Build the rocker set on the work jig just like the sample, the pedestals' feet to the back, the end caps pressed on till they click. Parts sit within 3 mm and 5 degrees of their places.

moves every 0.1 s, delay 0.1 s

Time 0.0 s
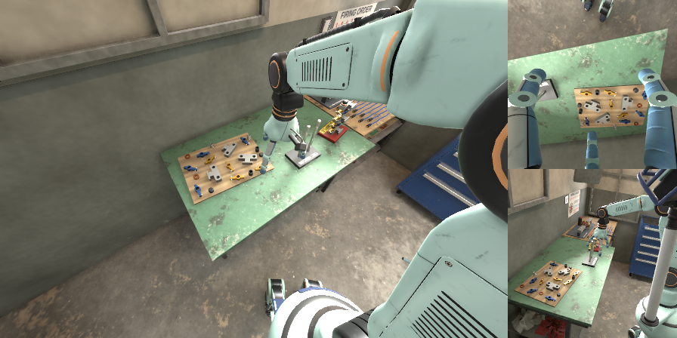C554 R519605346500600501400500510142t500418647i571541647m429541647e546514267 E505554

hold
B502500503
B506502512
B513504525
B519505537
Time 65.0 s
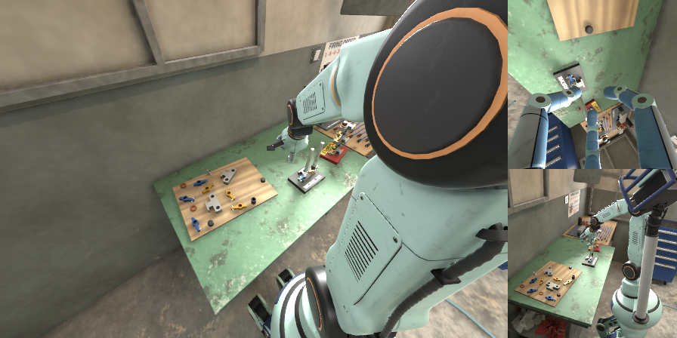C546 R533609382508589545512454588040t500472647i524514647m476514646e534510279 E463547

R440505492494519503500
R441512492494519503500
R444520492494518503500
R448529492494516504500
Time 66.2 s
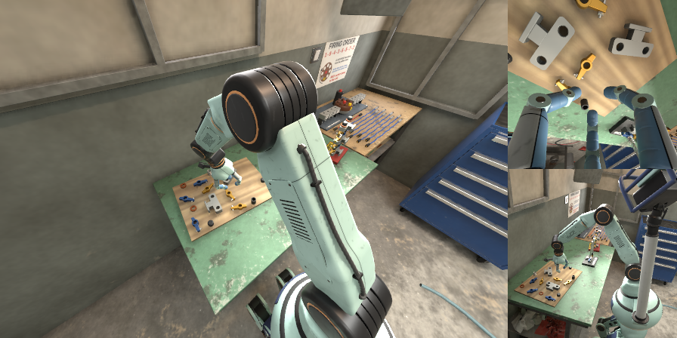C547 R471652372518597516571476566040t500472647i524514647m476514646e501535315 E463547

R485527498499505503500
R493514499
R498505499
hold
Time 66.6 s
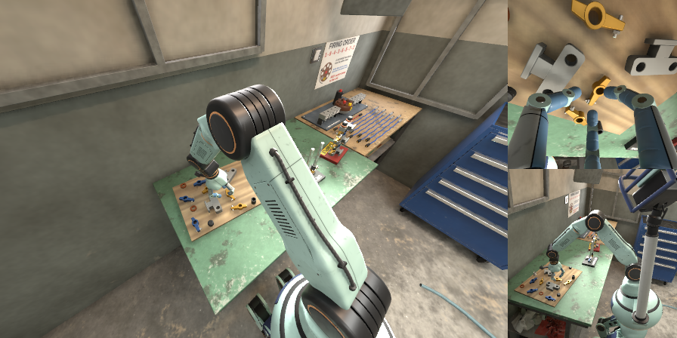C547 R465662371517598513576479562040t500472647i524514647m476514646e497540318 E463547

hold
Rt500509500i508505500m491505500
Rt500511500i511506502m488507502
Rt500519493i511506502m488507502
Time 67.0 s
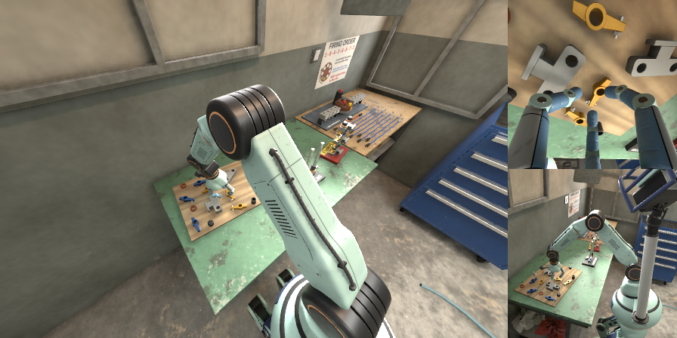C547 R465662371516598513575479562042t500476647i527516647m473516646e497540318 E463547

Rt500522488i511506501m488507501
Rt500521487i510505500m490506500
Rt500519484i509505499m490505499
Rt500516486i509505499m491505499
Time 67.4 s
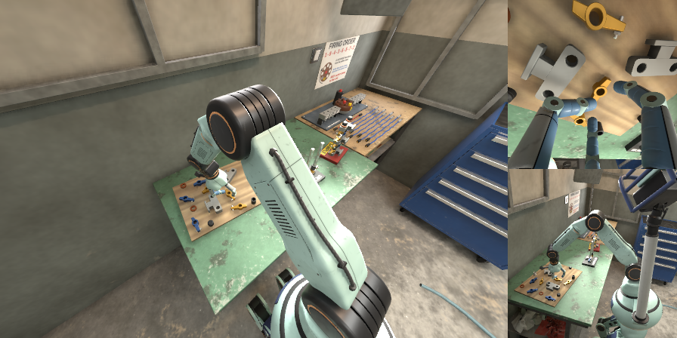C547 R465662371516598513575479562047t500501635i540523648m459524648e497540318 E463547

Rt500514487i507504498
Rt500511490i505503499
Rt500511486
Rt500510487
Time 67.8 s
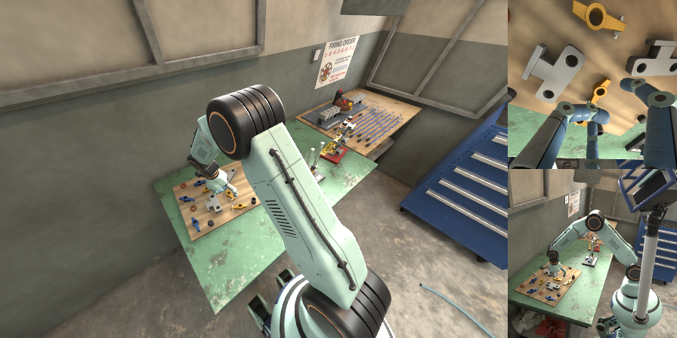C547 R465662371516598513575479562070t500518619i548527647m452528647e497540318 E463547

hold
R500502500t500503494
R501511499500499500500
R502520498500498500500t500500497
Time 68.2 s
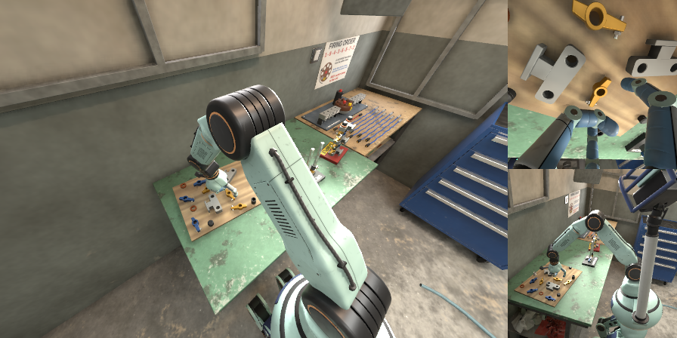C547 R465663371516598514575479562076t500527607i548528647m452528647e497540318 E463547

R501523498500498500500t500500497
R501520499t500500497
R500512500t500500496
Rt500500496
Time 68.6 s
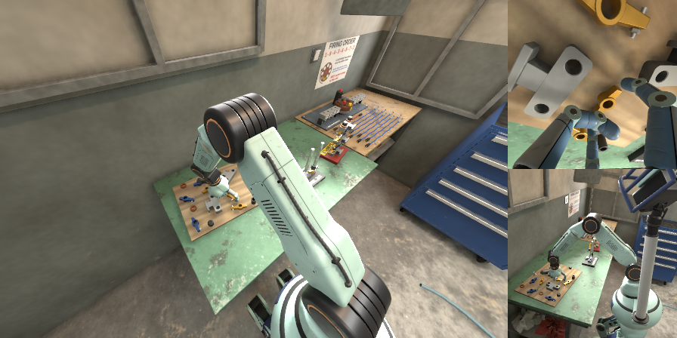C547 R466672370516598514574479564076t500527603i548528647m452528647e495544321 E463547

R500500500
hold
Rt500501500i491495500m509495500
Ri487493500m513493500
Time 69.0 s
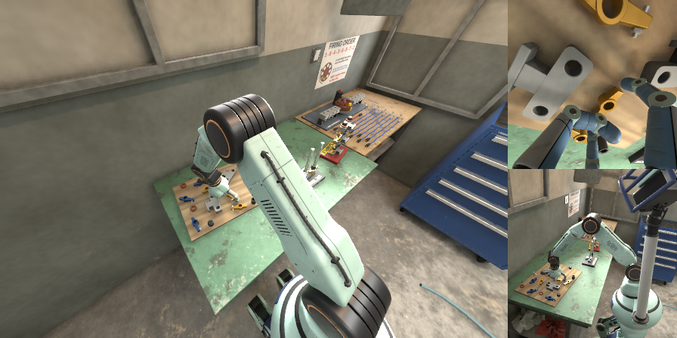C547 R466672370516598514574479564076t500527600i548528647m452528647e494545321 E463547

Rt500501501i487493500m513493500
Rt500501501i488493499m512493499
Rt500500502i486494498m514494498
hold
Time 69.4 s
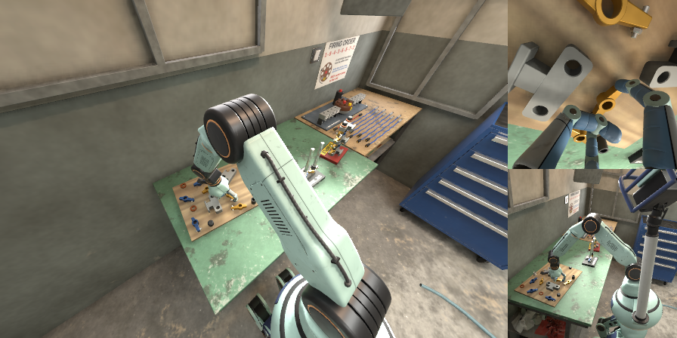C547 R466672371516598514574479564066t500528601i542521647m458522647e494545321 E463547

Ri487497498m513497498
hold
hold
hold
R500488500
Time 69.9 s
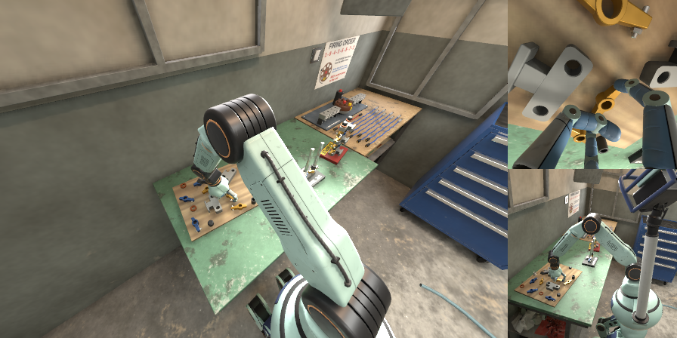C547 R466672371516598514574479564065t500528602i541521647m458521647e494545321 E463547

R502475501500499500500
R514467504500494500500
R528465508500487500500
R541468512499482500500
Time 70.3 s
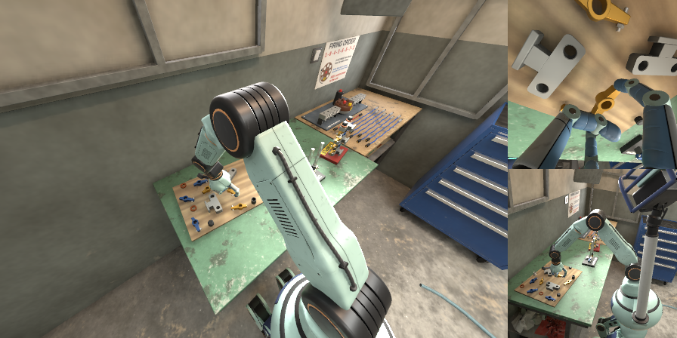C547 R470661372515598515569479569065t500528602i542520647m458520647e499539318 E463547

R548472514499479500500
R550474515500477500500
R550474514500477500500
R551473514500477499500
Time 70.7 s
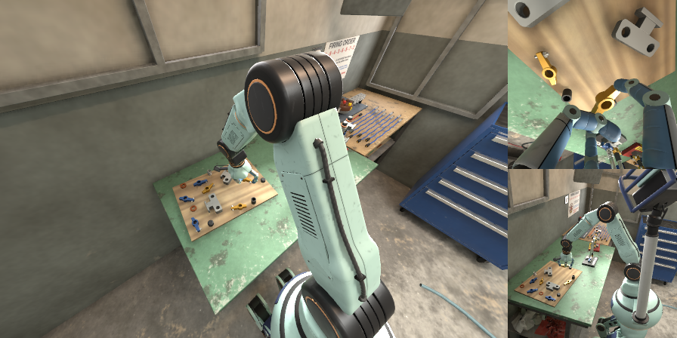C547 R490649378509598519544479588064t500528602i542520647m458520647e513527313 E463547

R551473515500477499500
R550473515500477499500
R550474515500477500500
R551473516500476500500
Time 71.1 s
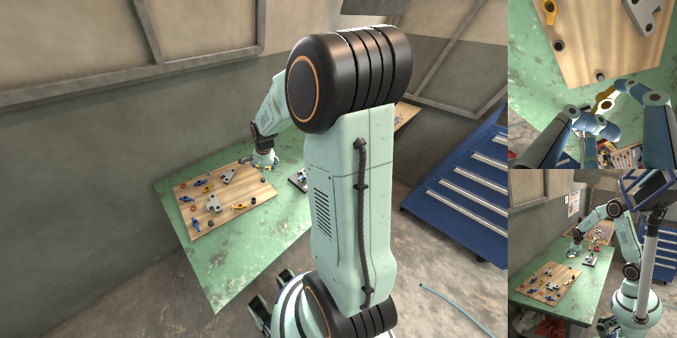C547 R513637385502598521511479597065t500528602i542520647m458520647e525520307 E463547

R550474516500476499500
R551474516500476499500
R551474516500477499500
R551475516500479499500
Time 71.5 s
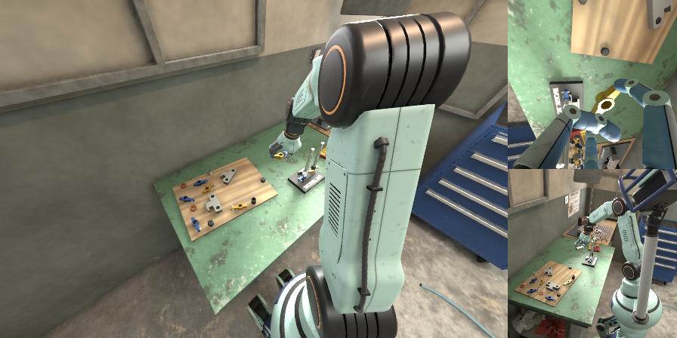C547 R535625392494598520477479595065t500528602i542520647m458520647e534518305 E463547

R551477516500481500500
R553479516500483500500
R553482516501486499500
R553484517501489499500
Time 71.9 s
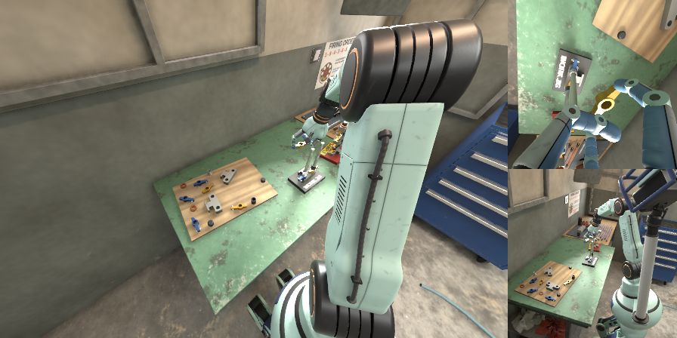C547 R559616399489598518451479585064t500528602i542520647m458520647e542520310 E463547

R553487516500492500500
R546491514500496500500
R536494511500498499500
R518497506
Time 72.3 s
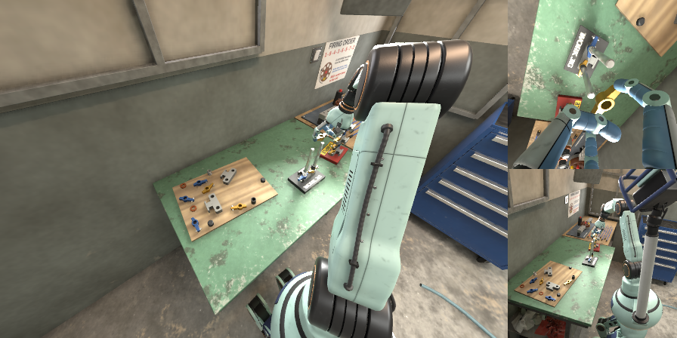C547 R580611405487598516443479579065t500528602i541520647m458520647e552525317 E463547

R505499502
hold
hold
R500509499502500500500
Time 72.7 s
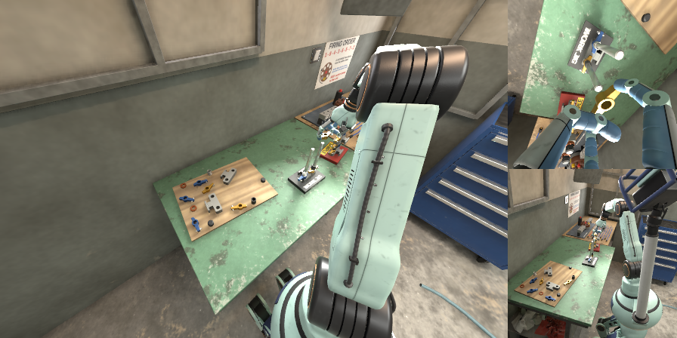C547 R583610406488598516442480579064t500528602i541520647m458520647e555527319 E463547

R501518499503500500500
R501518499
R500514500
R499508500
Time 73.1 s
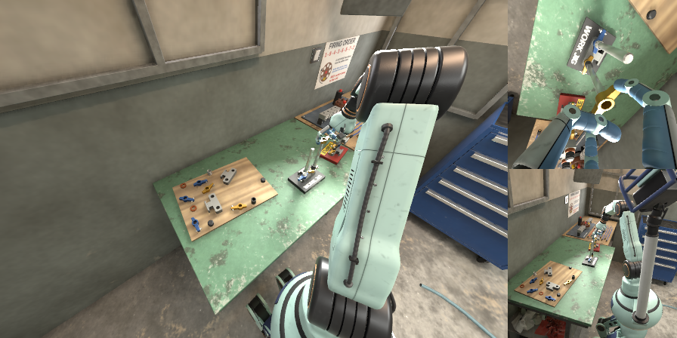C547 R583617406488597519442478579065t500528602i541520647m458520647e555527320 E463547

hold
hold
hold
R500510499507499505500
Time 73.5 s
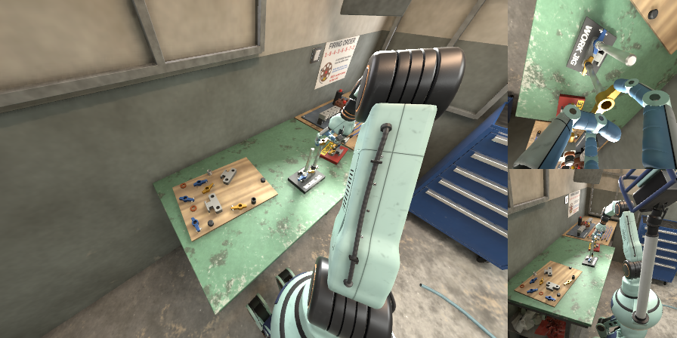C547 R583618406488597519442478579064t500528602i542520647m459520647e555527320 E463547

R501521499513499510500
R501528499518500514500
R501532499520500515500
R502541500513500509500
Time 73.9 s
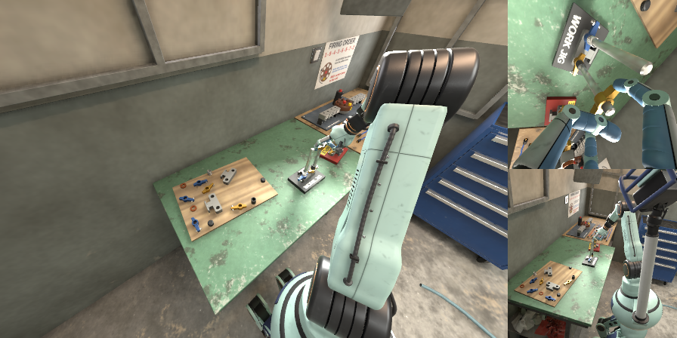C546 R583628406472588538447453571064t500528602i541519647m458519647e558527319 E463547

R501546501505500503500
R500548501
R500543500t500500499
R500531500
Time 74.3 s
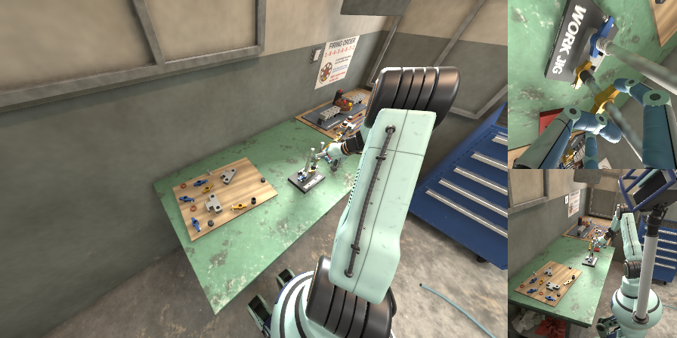C547 R583647406467583545450445567064t500528602i542519647m459520647e565534326 E463547

R500519500500501499500t500500501
R500509500
hold
hold
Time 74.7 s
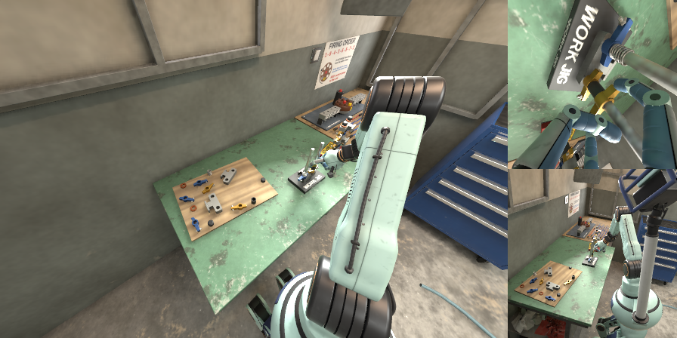C547 R583655406468584545450445567064t500528602i542520647m459520647e567539330 E463547

hold
Ri508505500m492504500
Rt500500499i513508500m487507500
Ri513508500m487508500
Ri508504499m492504499
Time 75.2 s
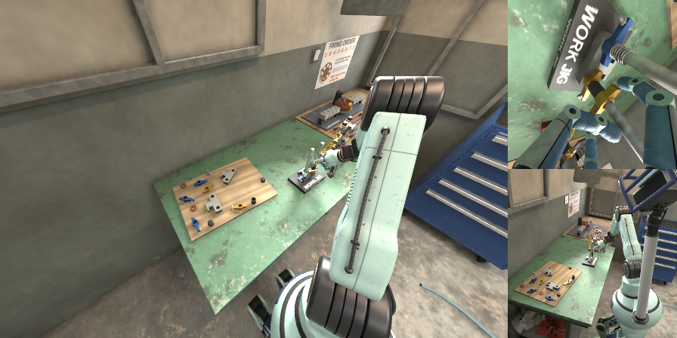C547 R583655406468584545450445567076t500528602i550524647m452524647e567539330 E463547

Rt500500501i498499500m501500500
Rt500500502i495497500m505498500
Ri495497500
Rt500500498m504498500
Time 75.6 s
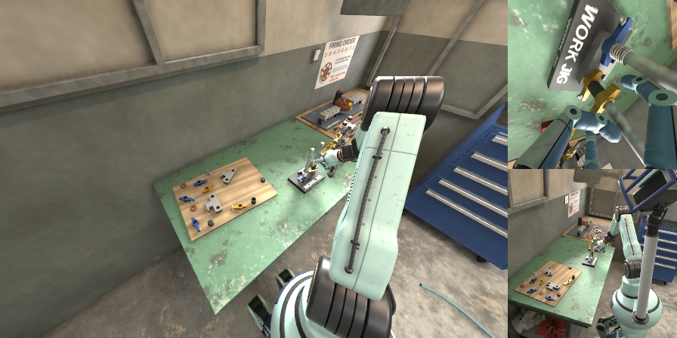C547 R583655406468584545450445567078t500528602i551525647m450525647e567539330 E463547

Rt500498500i498499500m502499500
Rt500496501
Rt500498499i498501500m501501500
Rt500500496i498502500m501502500
R501499499i499503500
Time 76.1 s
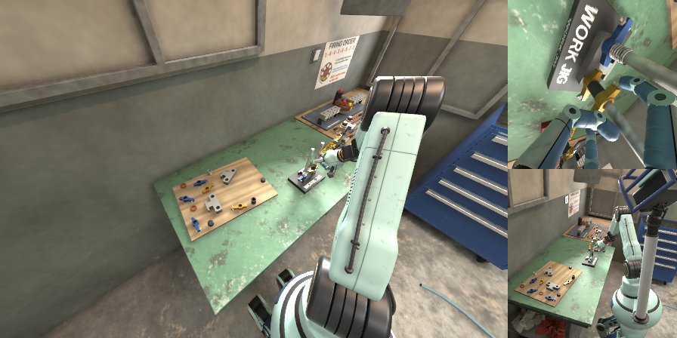C547 R583655406468584545450445567073t500525602i549524647m453524647e567539330 E463547

R506490492i499502500m500502500
R509480484t500501500
R504468476
R494460473499500500500t500501501
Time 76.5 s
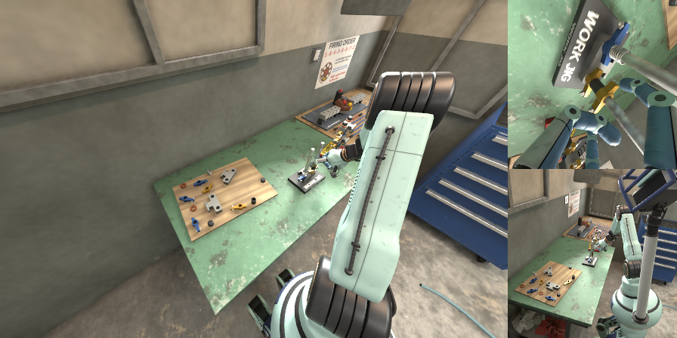C547 R585650403469584545450445567073t500526598i547527647m453526647e567535326 E463547

R482454473498501499500t500501501
R473452474497501499500t500501502
R469450475497501499500t500501502
R468451476498501499500t500501503
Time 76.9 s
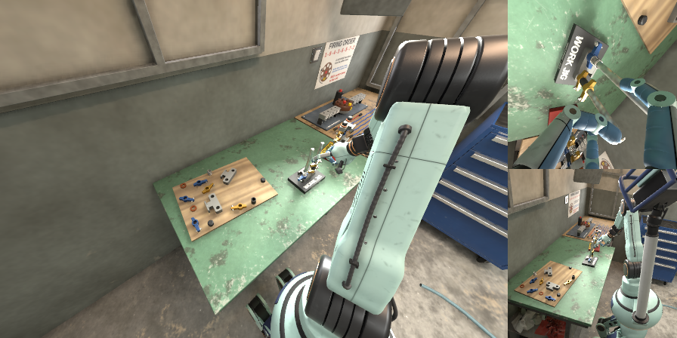C547 R579631391470585544450447569075t500528600i547527647m453527647e556521311 E463547

R465454477498501499500t500500502
R460459478497501499500t500500501
R451470482496502499500
R443482487496502499500
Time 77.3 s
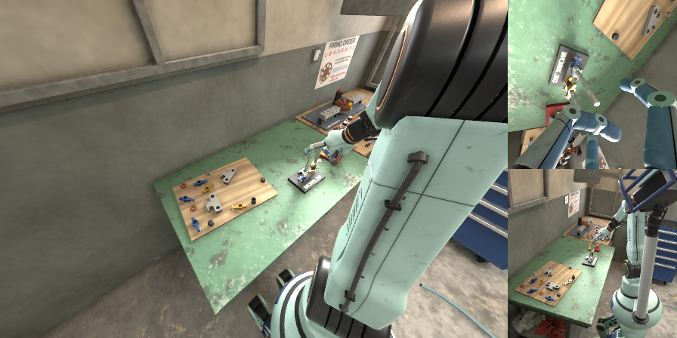C547 R563611381473587543451450571075t500528603i547527647m453527647e541512290 E463547

R440498493496502498500
R441511499496502498500
R442520504496502499500
R443527506496502499500
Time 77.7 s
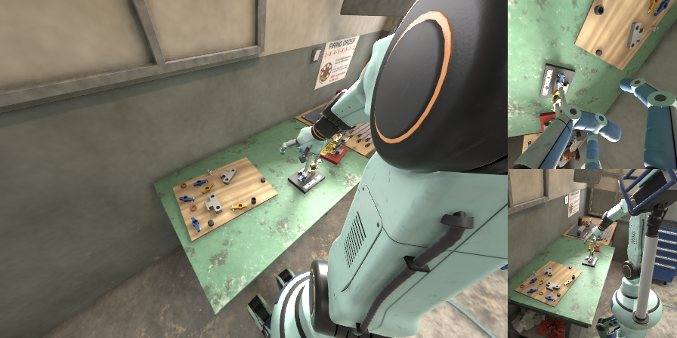C546 R538609377478590539452456576075t500528603i547527647m453527647e534510279 E463547

R444529507496502499500
R443529508497502499500
R443528508497502499500
R443528507497502499500
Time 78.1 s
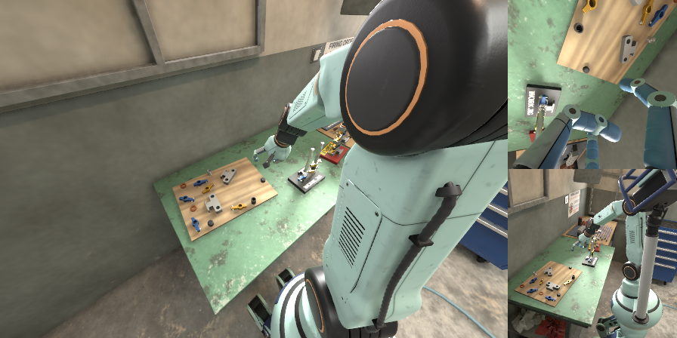C547 R513621380482592534454461580075t500528603i547527647m453527647e532512288 E463547

R443529507497502499500
R443529508497503499500
R443529508497503499500
R442530507497502499500
